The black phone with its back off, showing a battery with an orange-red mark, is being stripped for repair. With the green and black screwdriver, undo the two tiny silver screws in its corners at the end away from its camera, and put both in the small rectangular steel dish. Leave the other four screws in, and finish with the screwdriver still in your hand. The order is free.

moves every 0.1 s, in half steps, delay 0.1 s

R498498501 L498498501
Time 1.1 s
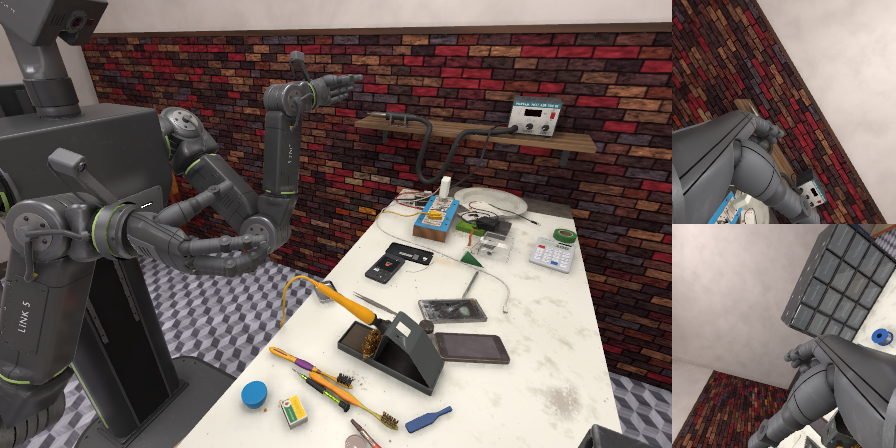C529 R473542332585483550552533421081t513490603i518589604m503590605r489590602l476588586e389608317 L510519467596483520518488402080t513510603i518411604m503410605r489410602l476412586e458596418

Rm500499500
Ri498500500m500484499r500491501l500498501
Ri496500500m500463488r500464495l502480506
Ri496500500m501453468r502446473l505455497
Ri497500500m502465463r502457456l506449473
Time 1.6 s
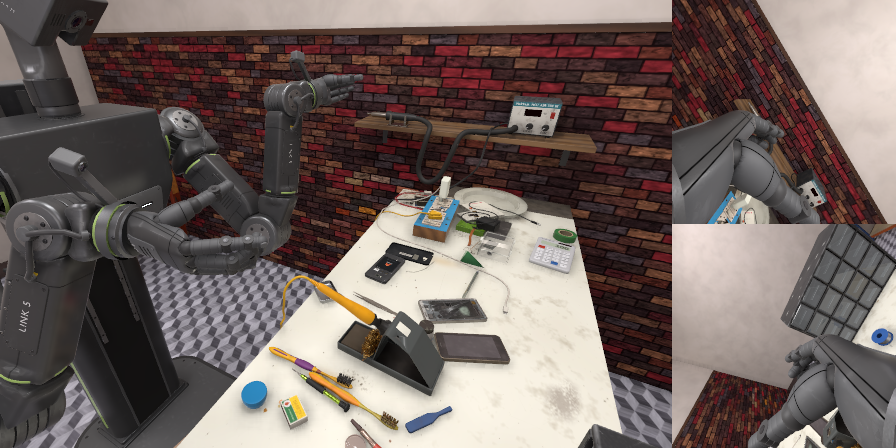C529 R473542332585483549552533421073t513490603i515589604m503562599r489565601l478575591e390608317 L510519467596483520518489402080t513510603i518411604m503410605r489410602l476412586e458596418

Rl503468461
Rm501496489l502490471
Rm500499494l501500488
Rr500500496l501500495
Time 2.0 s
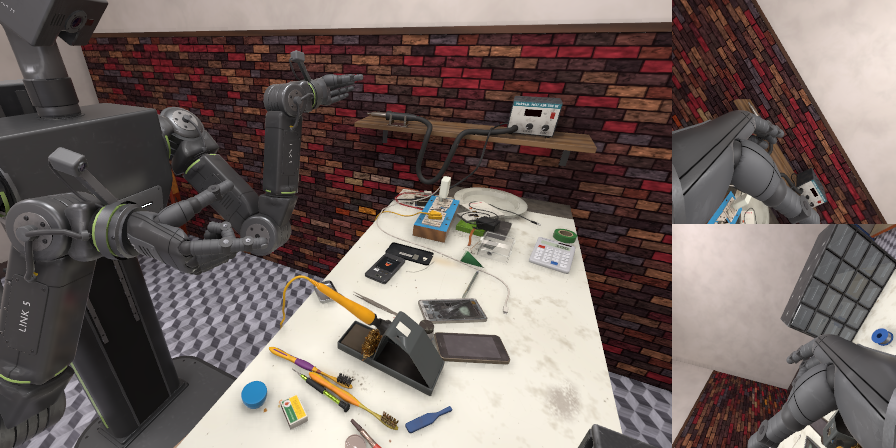C529 R473542332585483549552533421061t513489603i513589604m505537566r491533559l482533554e390608317 L510519467596483520518489402080t513510603i518411604m503410605r489410602l476412586e458596418

R497500504497500499500m500500497r500500498l500500498
R504502516487496500500r500500498l500500498
R511504537468488504500r500500499e507488487
R523510563444480505500l500500499e514478476
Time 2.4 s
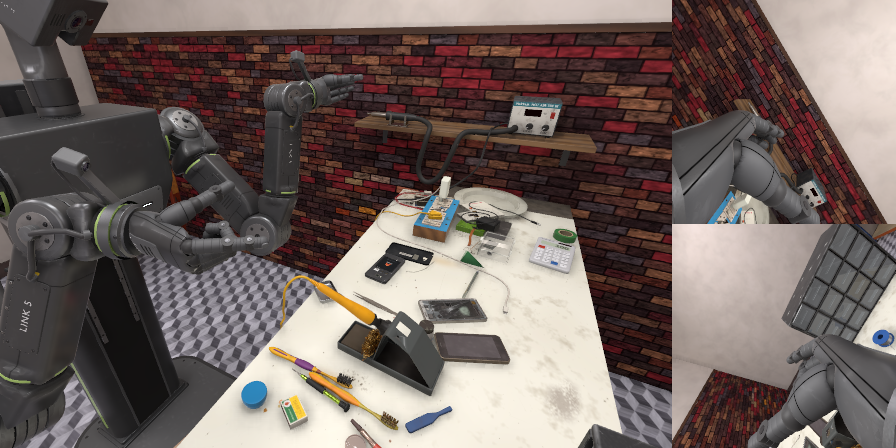C529 R473542334585485551553530421061t513489603i513589604m505537563r491533557l482533551e389608317 L510519467596483520518489402080t513510603i518411604m503410605r489410602l476412586e458596418

R530522589417470506500r500501499e519468467
R533540607394462505500e522458456 L496500502
R533564616371454506500e522448447
R531590615354448504500e520440441
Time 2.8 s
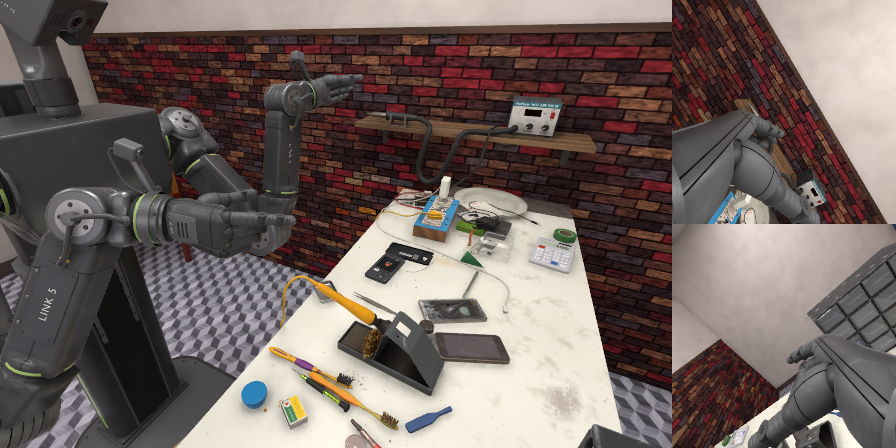C529 R478547348575515564565496424061t513489603i513589604m505537563r491534556l482533550e392603313 L510519467596483520518489402080t513510603i518411604m503410605r489410602l476412586e458596418

R525616600343444503500e519430438
R518638575334440501500e515424435
R513654541332438500500e510420435
R506662503334436501500
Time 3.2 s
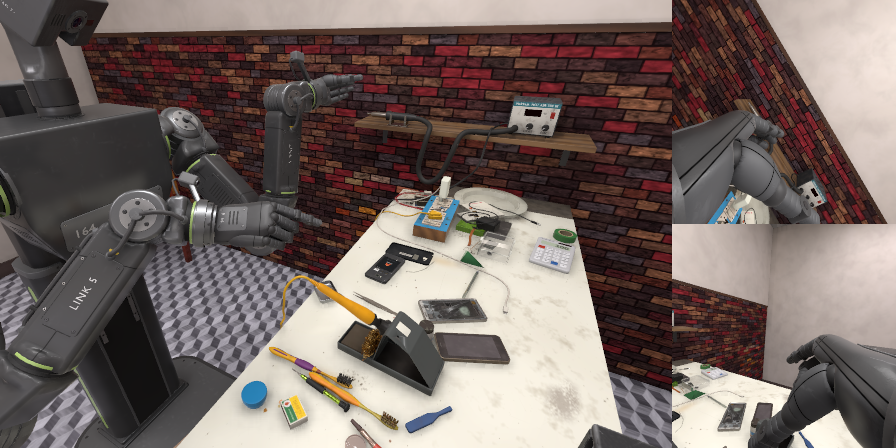C529 R482568364557568546582449475061t513489603i513589604m505537563r491534556l482533550e396593304 L510519467596483520518489402080t513510603i518411604m503410605r489410602l476412586e458596418

R502660470344438502500
R496650443357440505500
R493634424372444508500
R491612416390450507500
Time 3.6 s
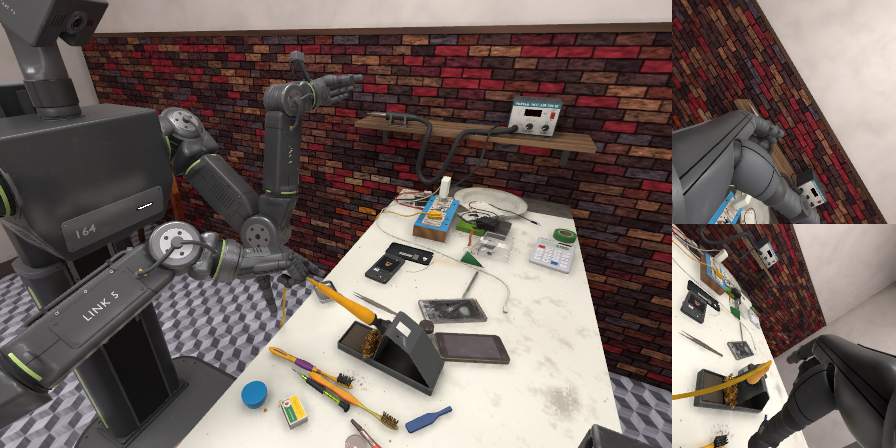C529 R483594358549587492578460548061t513489603i513589604m505537563r491534556l482533550e396581294 L510519467596483520518489402080t513510603i518411604m503410605r489410602l476412586e458596418

R490588419412458509500
R490562435433468507500
R493540454455480506500
R494520476477488503500
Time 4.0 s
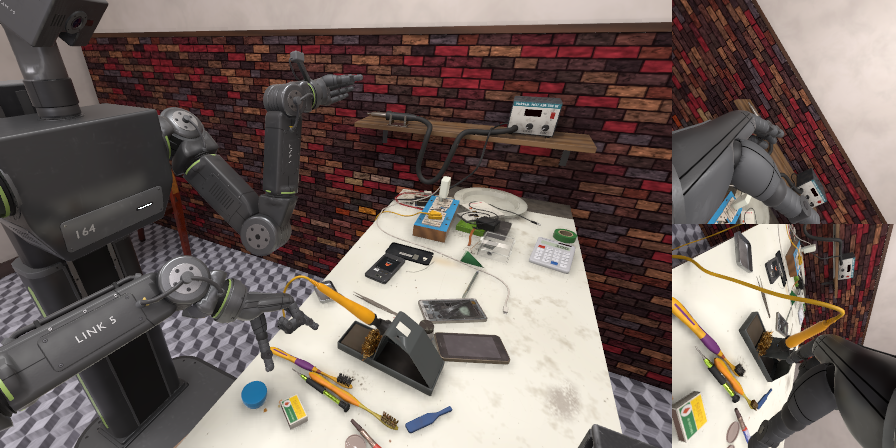C529 R482608344551577463564494576061t513489603i513589604m505537563r491534556l482533550e394573289 L510519467596483520518489402080t513510603i518411604m503410605r489410602l476412586e458596418

Re500486496
R496502497
hold
hold
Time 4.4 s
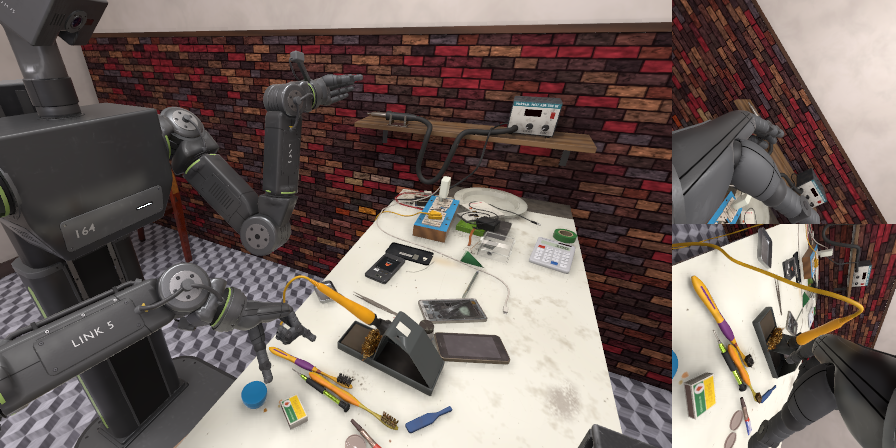C529 R481610342552575459562500579061t513489603i513589604m505537563r491534556l482533550e393571288 L510519467596483520518489402080t513510603i518411604m503410605r489410602l476412586e458596418

hold
hold
hold
R497496504
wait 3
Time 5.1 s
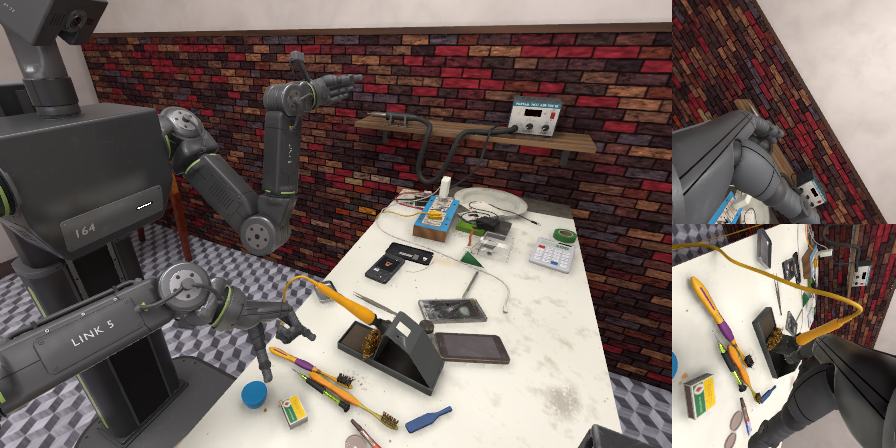C529 R481610342552575460562500579061t513489603i513589604m505537563r491534556l482533550e393571288 L510519467596483520518489402080t513510603i518411604m503410605r489410602l476412586e458596418

R497516506501500502500t500502500i500499500
R498536513503500505500t500507501i500493501
R498562522507502510500t500510499i500489496
R497580529508502511500t500512494i500485489
R498588530511500512500t500513487i500488487
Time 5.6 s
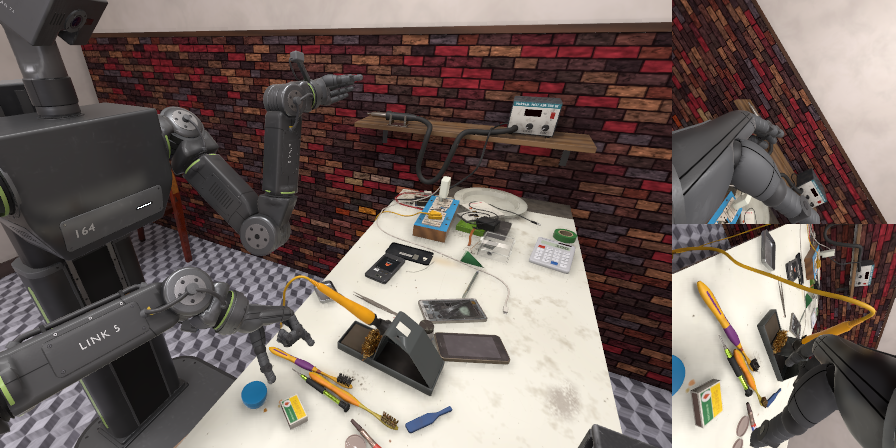C529 R481615344550577461562500579050t513496604i513581604m505537563r491534556l482533550e394573289 L510519467596483520518489402080t513510603i518411604m503410605r489410602l476412586e458596418

R499584528511500512500t500510488i500490491
R499570519511500512500t500509492i500497496
R499554512508500511500t499503497i500497499
R498532505507500508500t500504499i500498500
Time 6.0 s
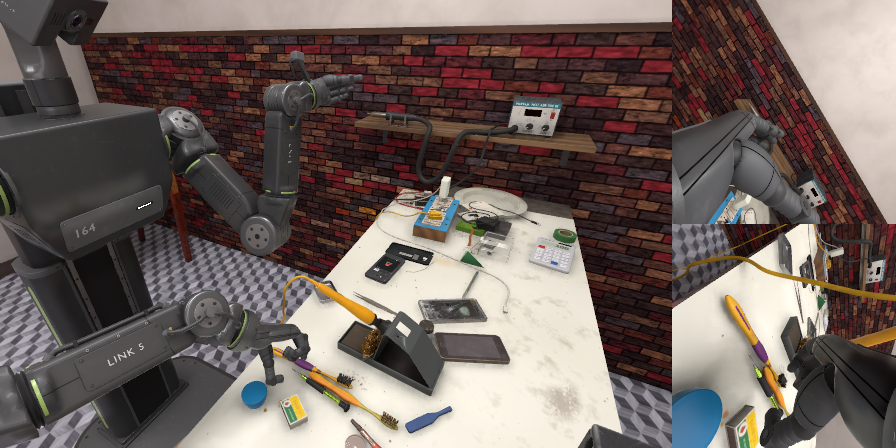C529 R481629348544583465562500578029t513510591i513567591m505537563r491534556l482533550e396580293 L510519467596483520518489402080t513510603i518411604m503410605r489410602l476412586e458596418

Rt500504499i500496499m500500499r500500499l500500499
Rt500502500i500499500m500500499r501500500
Rt500503500i500496500r500500499
Rt501499501i500501501m500500501r500500501l501500500
